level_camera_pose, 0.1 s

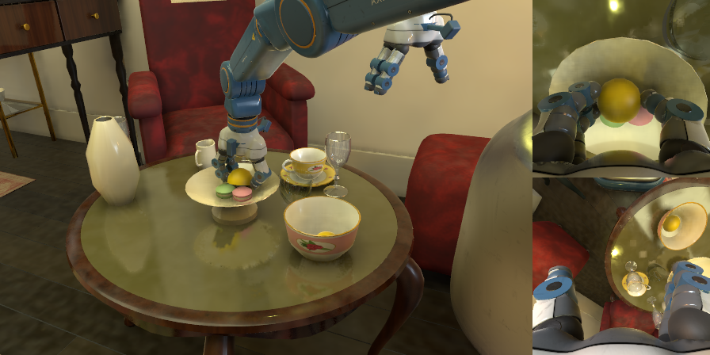R 254 192 768, 0 100 0, -94 0 -35, 115, tips 0 -72 116, 15 70 117, -15 70 117. L -65 407 826, -6 99 11, 83 11 -55, 45, tips 0 34 116, 16 -32 117, -16 -37 117. Camera 488, -1 45 89, 100 3 0
R563548442500600500406500465115t500500500i500500500m500500500 L484602456494599511583511445045t500500500i500500500m500500500

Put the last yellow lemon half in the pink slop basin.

L484602456494599511583511445030t500492497i500506498m501508498
